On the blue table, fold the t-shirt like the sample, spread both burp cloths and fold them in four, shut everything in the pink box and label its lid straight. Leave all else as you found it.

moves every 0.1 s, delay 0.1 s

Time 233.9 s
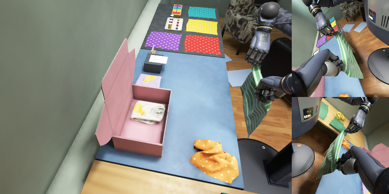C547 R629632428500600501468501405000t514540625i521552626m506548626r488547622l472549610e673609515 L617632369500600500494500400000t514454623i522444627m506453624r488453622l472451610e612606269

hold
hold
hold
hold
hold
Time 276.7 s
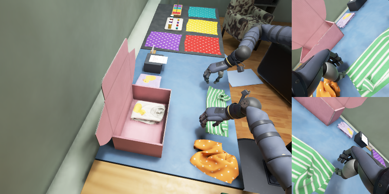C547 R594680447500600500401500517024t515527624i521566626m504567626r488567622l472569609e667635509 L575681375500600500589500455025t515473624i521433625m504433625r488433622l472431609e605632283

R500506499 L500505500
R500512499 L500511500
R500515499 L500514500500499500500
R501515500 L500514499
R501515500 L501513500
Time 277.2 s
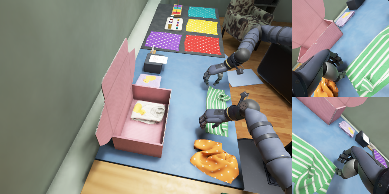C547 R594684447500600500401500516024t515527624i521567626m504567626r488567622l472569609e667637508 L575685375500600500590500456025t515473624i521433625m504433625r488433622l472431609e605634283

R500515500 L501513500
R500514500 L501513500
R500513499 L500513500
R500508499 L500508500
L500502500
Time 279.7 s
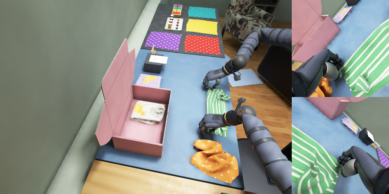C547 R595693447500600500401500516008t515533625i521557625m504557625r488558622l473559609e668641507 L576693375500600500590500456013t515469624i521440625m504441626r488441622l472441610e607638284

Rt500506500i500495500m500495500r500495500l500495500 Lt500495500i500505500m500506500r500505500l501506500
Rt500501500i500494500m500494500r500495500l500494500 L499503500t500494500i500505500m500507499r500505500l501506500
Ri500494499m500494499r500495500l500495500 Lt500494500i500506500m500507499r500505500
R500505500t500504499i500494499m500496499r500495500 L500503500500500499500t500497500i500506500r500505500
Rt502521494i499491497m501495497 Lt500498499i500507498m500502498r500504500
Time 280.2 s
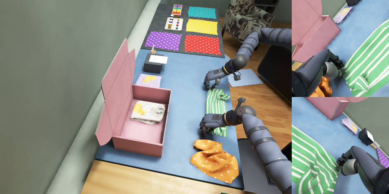C547 R594693447500600500401500516003t515534626i521552626m504551626r488551622l472551610e668640507 L575693375499600500590501456005t515466625i521446626m504446627r487449622l473450610e607638284

R501504500t504535486i498485493m501492495 Lt501487496i499507497m501506497
Rt506543477i497480489m501488493 L500503499t503472490i498512495m501509496
R501504500i498478489 Lt505460480i498518491m501512494
Ri498478489 Lt506458478i498520490m501512494
R501504500i497477489
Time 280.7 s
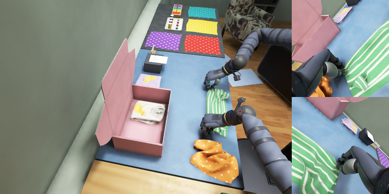C547 R594693447500600500401499517000t516541624i522551626m502549625r488547622l472549609e668641507 L576693375500600500590500456000t514463625i520450625m503451625r487453622l473450610e607638283

Rt505538479 Li498522489
R501505500
Rm503490495
Rt505539478i497476488 L500503500
R500504500
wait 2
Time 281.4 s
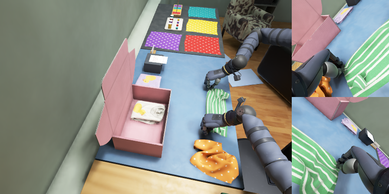C547 R594693446499600500401499516000t516542624i521552626m502547625r488547622l472549609e668641507 L575693375500600500590500456000t515461624i522450626m504451625r487453622l473450610e607638283

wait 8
R501492501 L502491500500498500500
R501480501500500499500 L503480499500496500500
R500473501 L504473499500496500500
R501472501 L505472499499497500500
R502472501500499500500 L506473499499497500500
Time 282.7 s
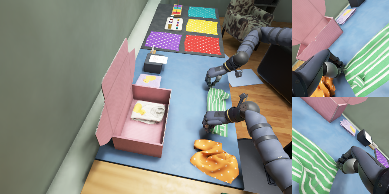C547 R595686447500600500401500516000t516542624i521552626m502547625r488547622l472549609e668638508 L577686375500600500592500460000t514459624i522449626m504452625r487453622l473450610e606636283

R503472501 L507474499500497500500e495487501
R504473499500499500500 L508474499500498500500
R506474499 L509474498500498500500
R508474499500499500500 L511474498500497500500
R510474499 L512474497
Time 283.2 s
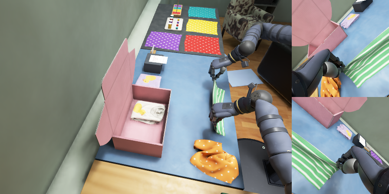C547 R597671447500600500401500515000t516542624i521552626m502547625r488547622l472549609e667632510 L581671374500600500593500464000t514459624i522449626m504452625r487453622l473450610e604630284

R511474498e498486503 L512474497500498499500
R512475497500499499500 L513475497500497499500
R512476497 L515475497500497500500
R512477498500499500500 L515477497499498500500
R508486499 L509486498
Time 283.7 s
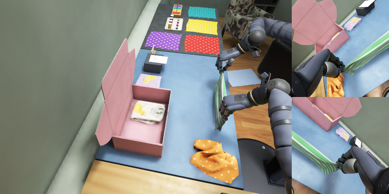C547 R603657446501600500401501514000t516542624i521552626m502547625r488547622l472549609e667626511 L588657372500600500595500469000t514459624i522449626m504452625r487453622l473450610e601624285

hold
R500500499 L500500500
hold
hold
hold
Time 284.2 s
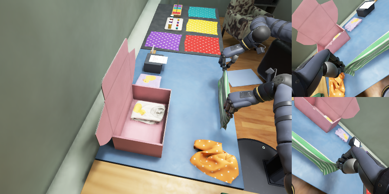C547 R605654445501600500401500513000t516542624i521552626m502547625r488547622l472549609e667624512 L590654372500600499595500470000t514459624i522449626m504452625r487453622l473450610e600622286

L500500500
hold
hold
hold
hold
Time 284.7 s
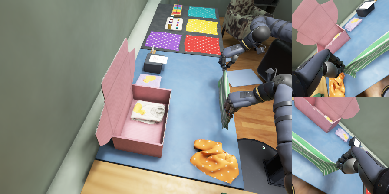C547 R605654445500600500401500513000t516542624i521552626m502547625r488547622l472549609e666624512 L590654372500600499595500470000t514459624i522449626m504452625r487453622l473450610e600622286

hold
hold
hold
hold
hold
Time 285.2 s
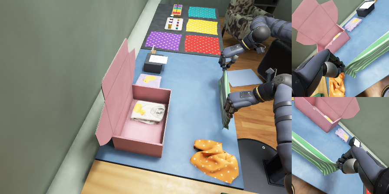C547 R605654445500600500401500513000t516542624i521552626m502547625r488547622l472549609e666624512 L590654372500600499595500470000t514459624i522449626m504452625r487453622l473450610e600622286

hold
hold
hold
hold
hold
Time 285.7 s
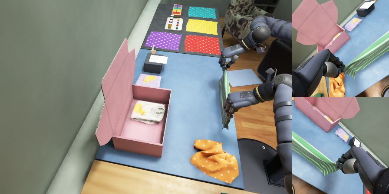C547 R605654445500600500401500513000t516542624i521552626m502547625r488547622l472549609e666624512 L590654372500600499595500470000t514459624i522449626m504452625r487453622l473450610e600622286

hold
hold
hold
hold
R512500497500499495500 L512500497499500495500e500496500
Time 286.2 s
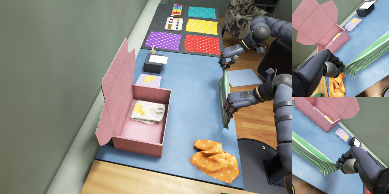C547 R605654445500600500401500513000t516542624i521552626m502547625r488547622l472549609e666624512 L590654372500600499595500470000t514459624i522449626m504452625r487453622l473450610e600622286

R524501495499498490500 L524501495497501490500e498495501
R528502494499498488500i497475488 L527501494496502489500
R526502494499498488500 L526502495496502489500t506462479i496523489m501512494
R523503494499498488500 L523504496496502488500e498493501
R521505495499498487500 L521506496495502488500i496523488e498489501
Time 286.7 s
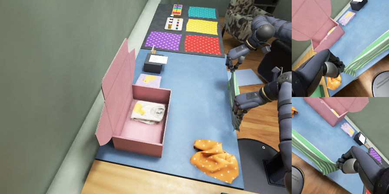C547 R616655443516599499402516510000t516543624i522552626m502547625r488547622l472549609e666623512 L601654370515599495593484468000t514458624i522449626m504452625r487453622l473450610e600621287

R519506496498498487500 L519506496495502488500t507463479i496522489m501513493e498493500
R517507496498498488500 L518507497496502488500
R515508497499498489500 L516509497496501489500
R514510497500499490500 L513510497497501491500
R513516497500500491500 L512516497497501492500
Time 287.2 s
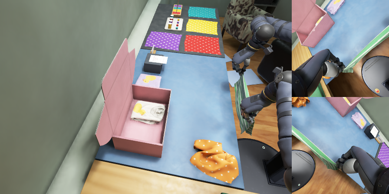C547 R627658441538592498408538506000t516543624i522552626m502548625r488547622l472549609e665624511 L612658367536592486586461467000t513456623i522452625m505450627r487453622l473450610e599619288

R511521497499500493500 L512522497497501493500
R507525498499500494500 L508525498498500495500
R504526499500500496500 L504525499499500496500
R501526500500500498500 L500525500
R498525500 L498526500
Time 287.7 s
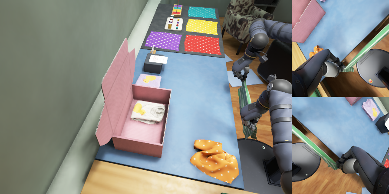C547 R633669439550587497413550505000t516544624i522553626m502548625r488547622l472549609e666629511 L618669366547587482581450468000t513456623i522451625m505450627r487453622l473450610e601626288

R497523501 L497524501
R495521501 L495520501
R489517503 L489516502
R483513504 L483513503
R478510505 L478511505
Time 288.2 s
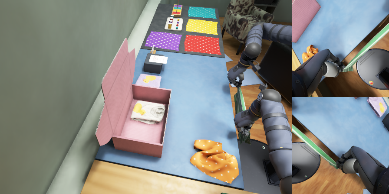C547 R630681440550586497414550505000t516544624i522553626m502548625r488547622l472549609e668634510 L615681367547586482580450468000t513456623i522451625m505450627r487453622l473450610e603632287

R476509505500500501500 L475509505500500501500
R476507505501500503500 L476507505501500503500
R477505505501500505500 L477505504502500505500
R478504504500500506500 L478505504502499506500
R478504504500500507500e497499499 L478504504502499506500
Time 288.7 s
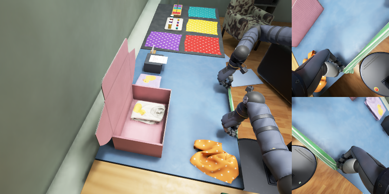C547 R617686443547588497412547506000t516544624i522552626m502547625r488547622l472549609e665636508 L602686369544588483582453467000t513456623i522451625m505450627r487453622l473450610e603633288

R477504505501500507500e496498499 L478504504502500506500
R477504506501500507500 L477504505502500506500
R478504505500500506500 L477504504502500506500
R478504505500500506500 L477504504503500506500
R477503505501500507500 L477503504503500507500
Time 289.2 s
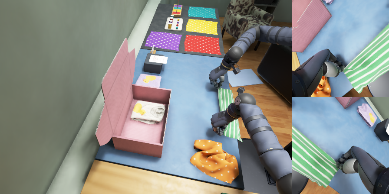C547 R604688445537593498407537506000t516544624i522552626m502547625r488547622l472549609e662636507 L589688372534593487587463466000t513456623i522452625m505450627r487453622l473450610e602633289

R478503504501500507500 L478503504502500507500
R478504504500500507500 L478504505502500506500
R477504505500500507500 L477504504503500506500
R477504505500500506500m503490495 L477503504503500506500
R478504505500500506500 L477503504502500506500
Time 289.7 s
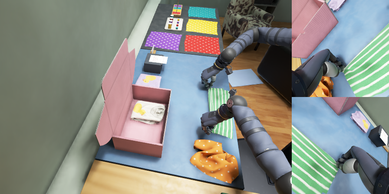C547 R591691448525597499403525506000t516543624i522552626m502547625r488547622l472549609e660638505 L576690374524597491590475465000t513456623i522452625m505450627r487453622l473450610e602635290

R478504505501500505500 L477504505502500505500
R479503504501500504500m503490494 L479504504501500503500
R486502503 L487502502
hold
L500501500500499501500
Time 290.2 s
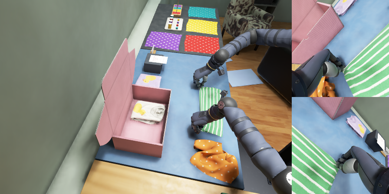C547 R580692450518598499402518506000t516543624i522552626m503547625r488547622l472549609e657640502 L565692377517598493591481464000t513456623i522452625m505450627r487453622l473450610e601635292

hold
L500501500
hold
Rt503526487i498484493m502497497r499505500l499504500
Rt500503496i499501498m500510500r499514501l499510501
Rt498486500i498512499m500514500r500516500l500516500
